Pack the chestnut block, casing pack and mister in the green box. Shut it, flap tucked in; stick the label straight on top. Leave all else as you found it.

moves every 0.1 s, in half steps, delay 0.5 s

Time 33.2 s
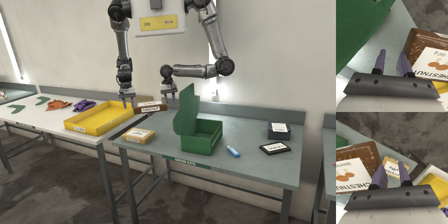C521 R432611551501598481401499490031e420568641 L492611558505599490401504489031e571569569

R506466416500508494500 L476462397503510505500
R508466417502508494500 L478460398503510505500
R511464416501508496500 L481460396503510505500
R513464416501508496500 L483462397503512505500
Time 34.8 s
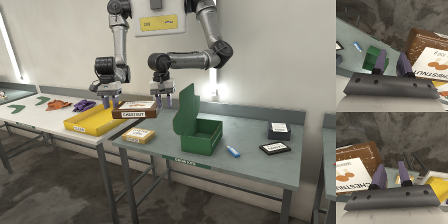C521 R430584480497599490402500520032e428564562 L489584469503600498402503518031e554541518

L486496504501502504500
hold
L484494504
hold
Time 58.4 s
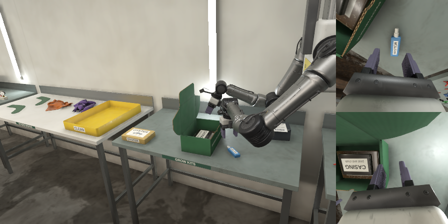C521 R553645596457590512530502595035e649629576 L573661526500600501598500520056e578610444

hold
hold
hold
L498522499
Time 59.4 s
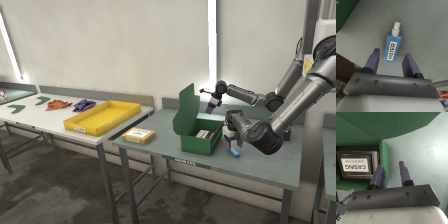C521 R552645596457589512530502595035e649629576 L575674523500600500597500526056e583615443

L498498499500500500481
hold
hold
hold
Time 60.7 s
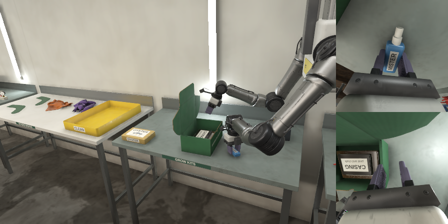C521 R553645596457590512530502595035e649629576 L575675523499600500597501526033e583615443

R502488501504492501500 L429438569500532500500
R499490502506490502500 L418460573500530500500
R495490503506490502500 L409478573500526500500
R493492502504490501500 L406496570502524501500
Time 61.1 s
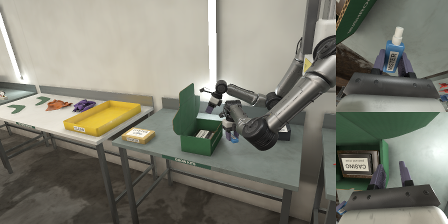C521 R553643596456589512529501596035e649629576 L571653528499600499599501514033e575607447

R493496502502490501500 L407508566502520501500
R493502504500492500500 L424520552502514501500
R493506504500494500500 L445524536502508501500
L472518517501504502500
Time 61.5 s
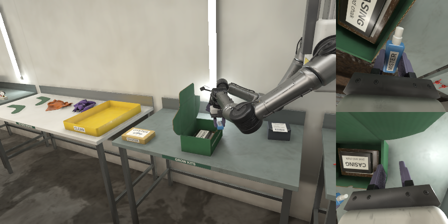C521 R553641597454588512522498597035e650629578 L554644544500600499600500492033e568597464

L490508505
hold
hold
hold
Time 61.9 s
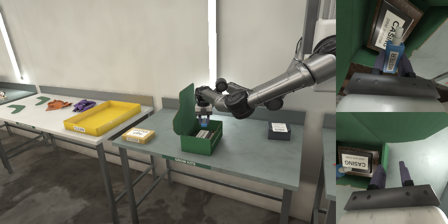C521 R551641597453588510516497599035e649628580 L538647555501600500598499480033e569590480

hold
L502524499
L502548499
L504556499
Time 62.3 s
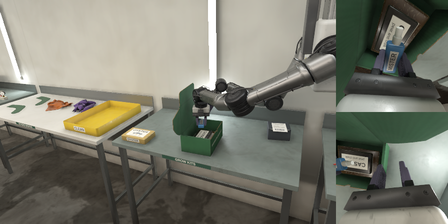C521 R551641597453588510516497599035e649628580 L536647556499600500598501480033e569590482

L502552501
L500544500
L500532500
L500524500
L500518500501500498513
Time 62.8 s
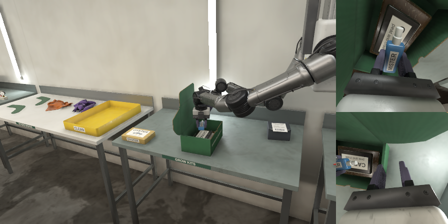C521 R551641597453588510516497599035e649628580 L537654556500600500598500480033e572592484

hold
L498502499500500500500
L498500499
hold
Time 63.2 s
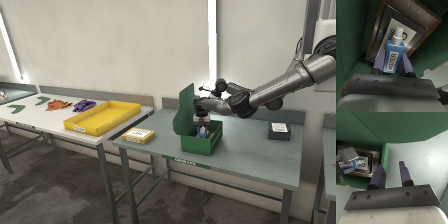C521 R551641597453588510516497599035e649628580 L537663556499600500598501480033e575594487

hold
hold
hold
L500482500
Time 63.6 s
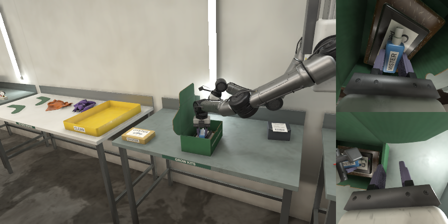C521 R551641597453588510516497599035e649628580 L537665556500600500598500480043e575595488

L500460500
L498440499
R500494500500498500500 L500428500502502501500e469476470
R499464502500496500500 L502424492
R496428505502492501500 L504426480500502500494
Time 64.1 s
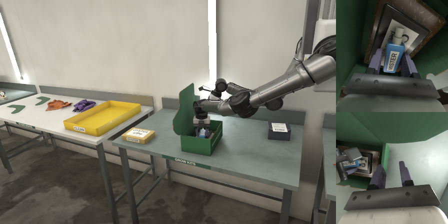C521 R551641597453588510516497599035e649628580 L537663556500600500598500480046e575594487

R493404510502476501500 L504422459503506497500
R490402514502460501495 L502414438507510496490
R486418519502450501500 L489412424507514496500
R483438522502442501491 L473416423507516496484
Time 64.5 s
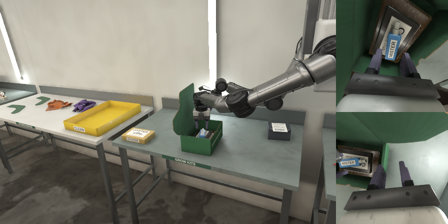C521 R551638597453588509514497599035e648627581 L537648555499600501598501479046e569590480

R482456526502436499500 L452426436507516496500
R482470526505436497500 L437434446507518496496
R482480526506436493500 L421440458507518498500
R482488526507438492500 L410448467505516497500
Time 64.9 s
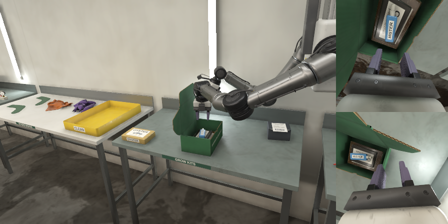C521 R549619600451587498488495599035e641620591 L537630543501600505596500472038e562587463

R480494525505438489500 L397458480505514497500
R480498523506442487500 L392470491505512497500
R482502518506454487500 L408494500502510499500
R486508512503468489500 L433514507502506501500
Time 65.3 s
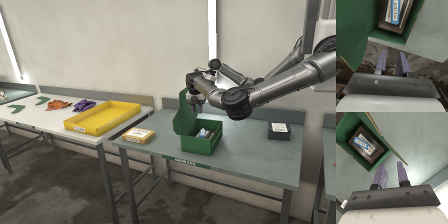C521 R545611606459589479443494582026e634609603 L524615531504599511592500460026e557579453

R494508505502482494500 L467516507
hold
hold
hold
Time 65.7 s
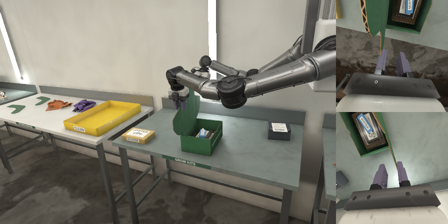C521 R541611610479593469414497551026e626596609 L502609528508599513587499452026e555568463

L500502500
hold
R497514495 L501516502500502500500
R491540487501502498500 L503542505
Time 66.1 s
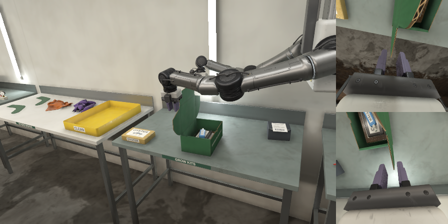C521 R540612611484594468410499544026e623594609 L498611529508599514587500451026e555567468

R489556480501502498486 L506560508500502500486
R490554478 L507558506
R496538484500506500474 L505542504499494502474
R505516491500518500500 L506518500499482502500
R511504493500528500500 L512504495500470500500
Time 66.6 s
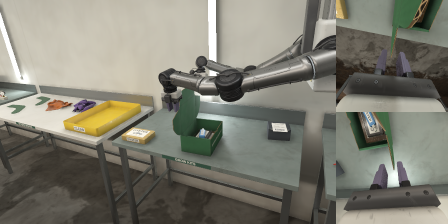C521 R539614610484594469411499545026e623595608 L498613529508599514587500450026e556568469

R514500489500538500500e523536486 L519500493500460500500e496514457
R515500484500546500500e525542478 L523500494500450500500
R516500480500554500500 L526500495501444498500
R517500478500558500500 L528500498501440498500
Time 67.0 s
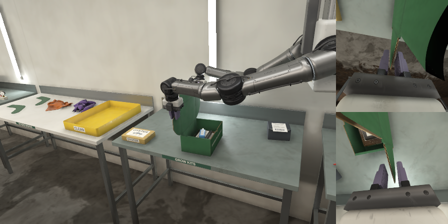C521 R538624607483594469413500548016e625599605 L499624531507599514588500453009e557573470

R514500475500560500500 L529500502500438500500
R510500474498560499500 L528500504500438500500
R508500473498558499500 L527500508501438498500
R506500473500558500500 L526500510501438498500
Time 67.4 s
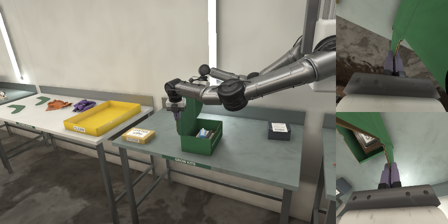C521 R541624604475594476431500572002e630607601 L503624529502599515599501483002e557577460

R504502472499558502500 L528500512502438501500
R503502470501558502500 L527502514501440502500
R500502471501558504500 L524502518503440503500
R502504471500554506500 L524504518505444504500e509516505
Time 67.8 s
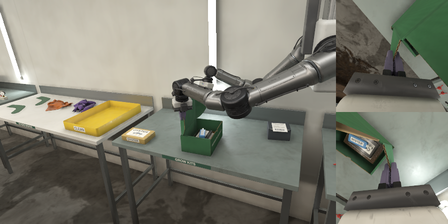C521 R544624599467594490470500595002e634615594 L509624530495599515596501529002e559582455

R504508472503548511500 L525506514508450509500
R510512472504540520500 L527512508512458514500
R521518473508530528500 L532518499517468522500
R528528475513518535500 L536526492520480531500
